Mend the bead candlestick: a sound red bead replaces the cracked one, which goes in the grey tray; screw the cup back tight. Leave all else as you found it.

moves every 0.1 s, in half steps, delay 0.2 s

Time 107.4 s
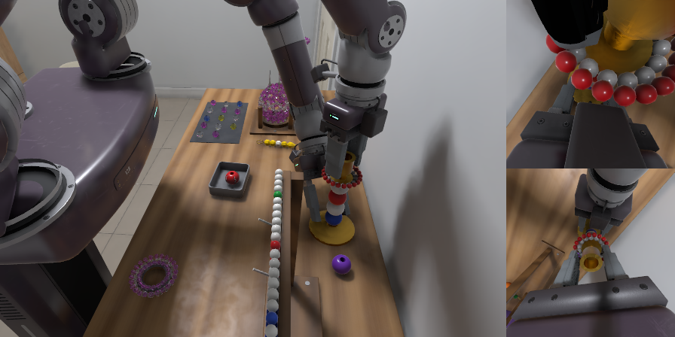C538 R536586359500600500563500578043e489485336 L537619360518572433404500473052e494517401

R498498500500386500500
R498498500500386500500
R498498500500388500500 L496510497
R500500498500386500500
R500500498500384500500
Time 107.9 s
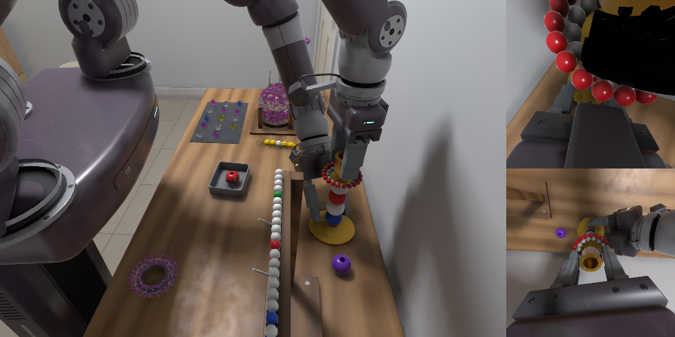C538 R536586359500600500465500594043e489485336 L537619360518572433404500473052e494517401

R498500500502384500500
R498498500502386500500
R500498498500386500500
R500498498500386498500
R498500500502386500500 L496512499
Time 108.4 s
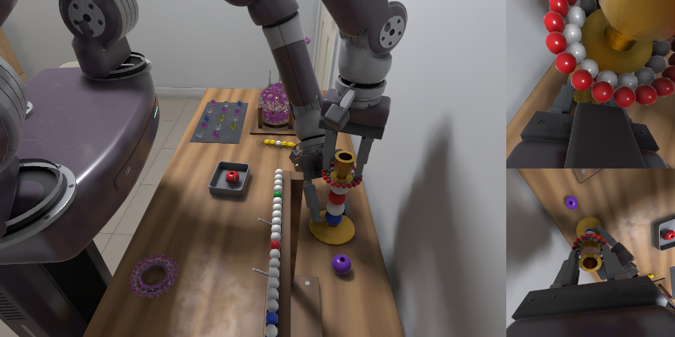C538 R536586359500600500402500517043e489485336 L537619360518573434404500473052e494517400

R498500500502384500500
R500500500500392500479
R500498500500428498500
R500498500500474500500
R498498498500538500500
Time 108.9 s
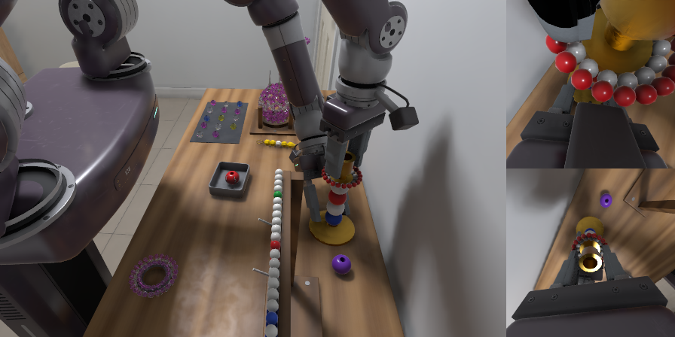C538 R536586359500600500426500433031e489485336 L537619360518572433404500473052e494517401

R498498498500588500500 L496510497
R498498498500612500500
R498498498500616500500
R498498500498614500500
R498498500498614502500
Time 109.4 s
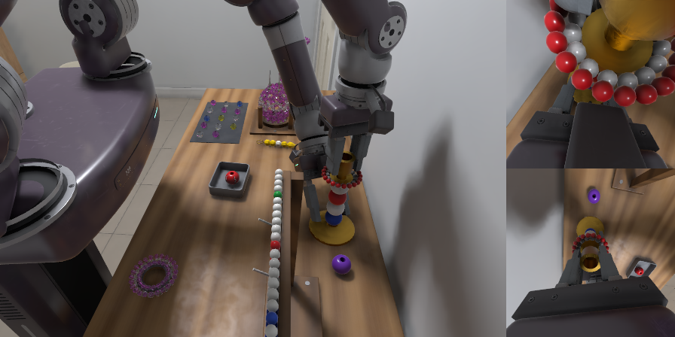C538 R536586359500600500400500495032e489485335 L537619360518572434404500473052e494517400

R498498500500614502500
R498498500500616500500
R498498498500616502500
R498498498500616502500
R498498498500614502500 L496512497
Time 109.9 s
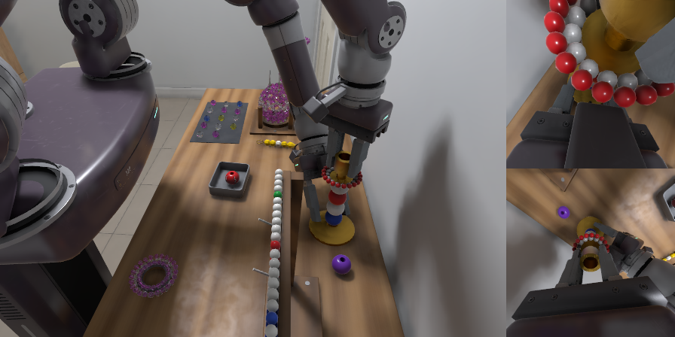C538 R536586359500600500445500583032e489485336 L537619360518573434404500473052e494517400

R498498498500614502500
R498498500500616502500
R498498498500616502500
R498498498500614500500
R498498498498614502500
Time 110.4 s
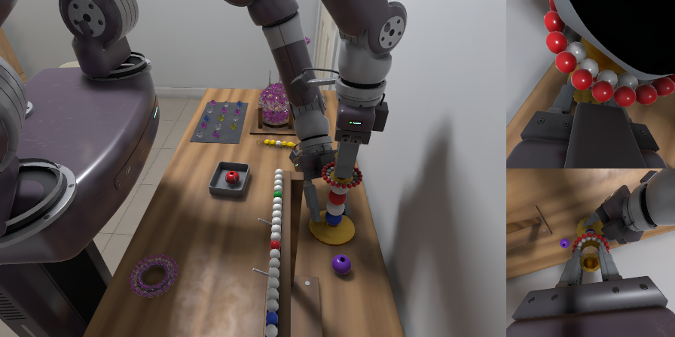C538 R536586359500600500543500590032e489485335 L537619360518572434404500473052e494517401

R498498498498616502500
R498498498498614502500 L496510499
R498498498498616502500
R498498498498614502500
R498498498498614502500
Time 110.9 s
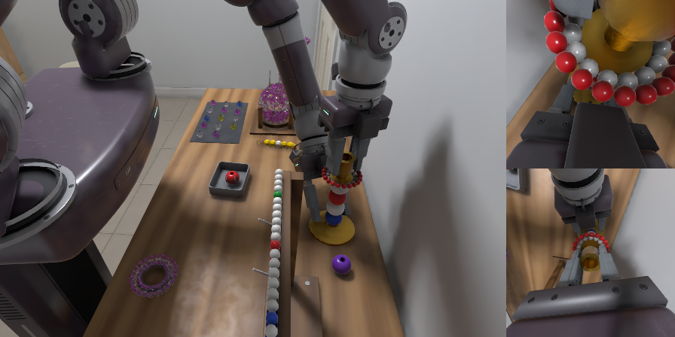C538 R536586359500600501600499509032e489485335 L537619360518572433404500473052e494517401

R498498498500606502500
R498498498500568502500
R498498498500528502500
hold
L496512497
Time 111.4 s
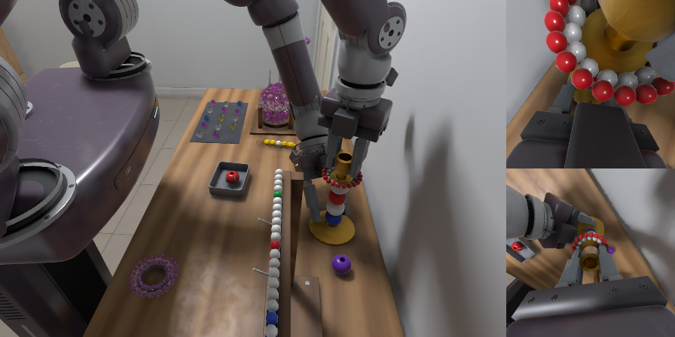C538 R536586359501600500581500441032e489485335 L537619360518572433404500473052e494517401

R498498498500500502511
R498498498500502502500
R498500500500498502500
R500500500500458500500
R500498500500414500500
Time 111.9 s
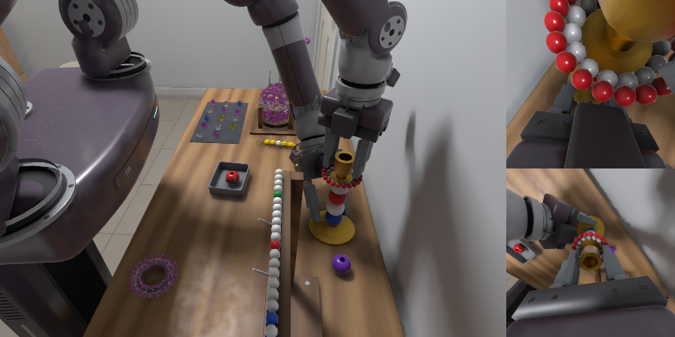C538 R536586359500600500580500441043e489485335 L537619360518572434404500473052e494517401

R498498500502390500500
R498500500502384500500
R500500498502384500500
R500498498500384500500
R500498500500386500500
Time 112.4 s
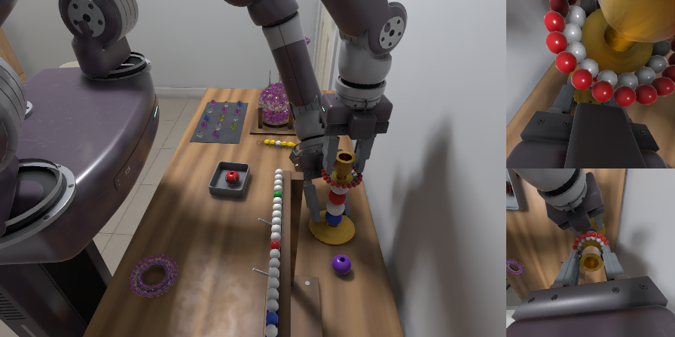C538 R536586359500600500596500527043e489485336 L537619360518572434404500473052e494517401

R498498500502386500500
R498500500502384500500 L496510497
R498500498500386500500
R500498498500386500500
R498498500502384500500
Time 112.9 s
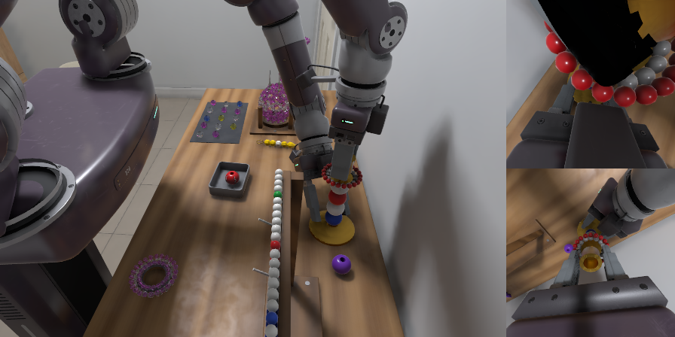C538 R536586359500600500526500596043e489485336 L537619360518573434404500473052e494517401

R498498500502386500500
R498500498500386500500
R500500498500384500500
R500500500502384500500
R500498500502384500500 L496512499
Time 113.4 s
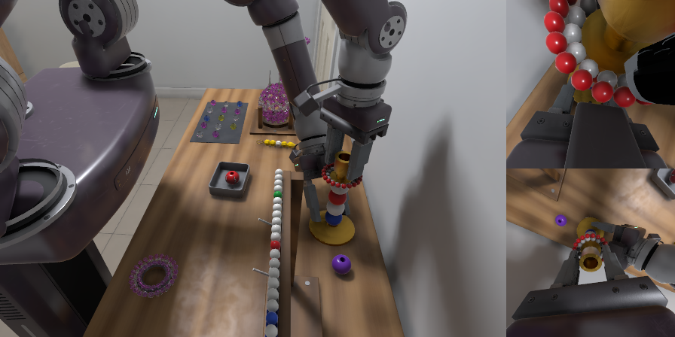C538 R536586359500600500430500572043e489485336 L537619360518573434404500473052e494517400

R498498498500386498500
R498498498500386498500
R500500500500386500500
R500500500500386500500
R500500500502392500479
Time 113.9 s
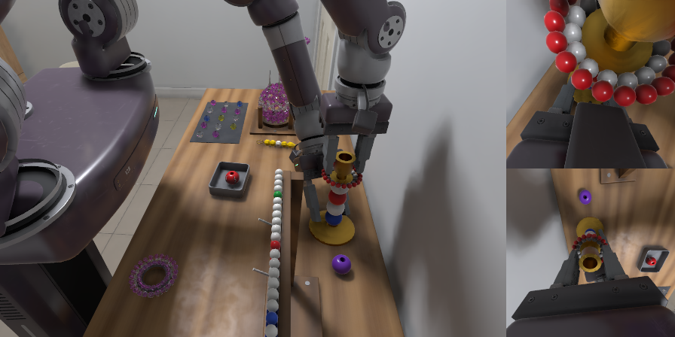C538 R536586359500600500403500477043e489485336 L537619360518572433404500473052e494517401

R498498500502428500500
R498498500500466500500
L496510497
hold
hold
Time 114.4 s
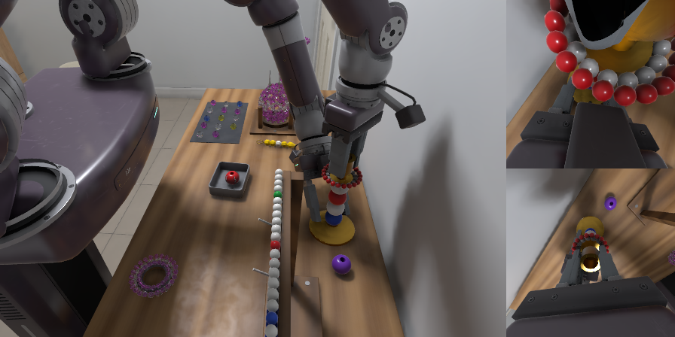C538 R536586359500600500429500429031e489485335 L537619360518572433404500473052e494517401

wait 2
R498498500500544500500
R498498500500586500500
R498498500498606500500
R498498500498608500500
R498498500498608500500
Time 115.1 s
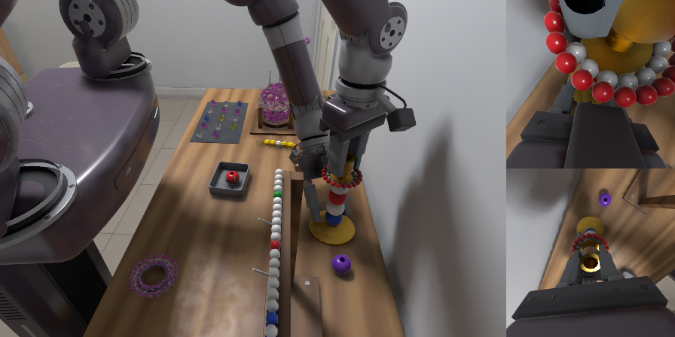C538 R536586359500600500408500462031e489485335 L537619360518573434404500473052e494517400

R498498500500608502500
R498498500500606502500
R498498500498606502500
R498498500500606502500 L496512499
R498498500500606502500
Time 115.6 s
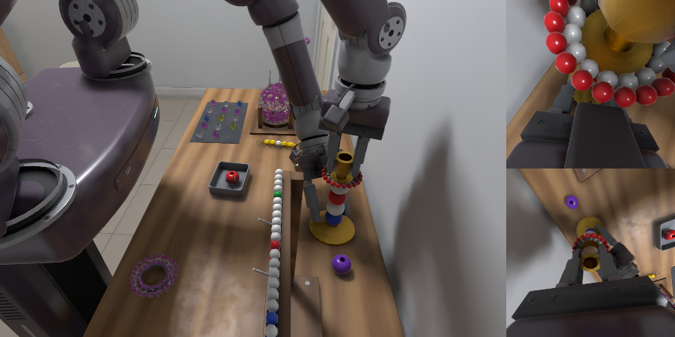C538 R536586359501600500416500554031e489485336 L537619360518573434404500473052e494517400

R498498500500608502500
R498498500500608502500
R498498498500606502500
R498498498500608502500
R498498498500608502500
